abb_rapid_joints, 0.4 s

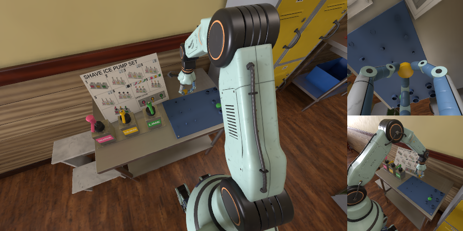R joints 9 34 89 1 49 47, 533 -83 118, 1 -1 -100, 55 -83 1, 24, tips 0 -20 145, 19 10 146, -16 9 146. Torso joints 274. Base. Head -21 57. Camera 38 185 703, 51 -20 -84, -36 -93 0
MoveAbsJ [8.5,33.7,89.2,1.2,48.8,47.1], vmax, fine, tool0;
g_MoveTo 23.6;
Set_thumb [0.0,-19.8,145.1];
Set_index [18.6,10.1,146.1];
Set_middle [-16.0,9.4,146.1];
Set_torso [274.4];
Set_base [0.0,0.0,0.0];
Set_head [-21.2,56.8];

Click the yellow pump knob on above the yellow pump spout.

MoveAbsJ [-1.0,27.3,92.8,-0.3,51.9,57.5], vmax, fine, tool0;
g_MoveTo 8.7;
Set_thumb [0.0,7.7,128.1];
Set_index [-17.9,-10.8,116.7];
Set_middle [20.0,-11.3,116.5];
Set_base [0.0,-0.1,0.0];
